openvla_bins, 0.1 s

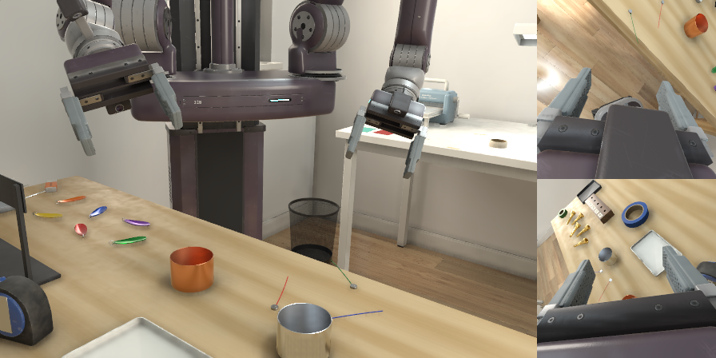R -160 -61 569, 44 71 -54, -90 33 -30, 94. L 193 -33 841, -34 86 -38, -94 -33 9, 94. Camera 341, 2 -96 -29

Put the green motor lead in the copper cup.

129 128 128 128 128 128 255 128 129 128 128 128 128 255
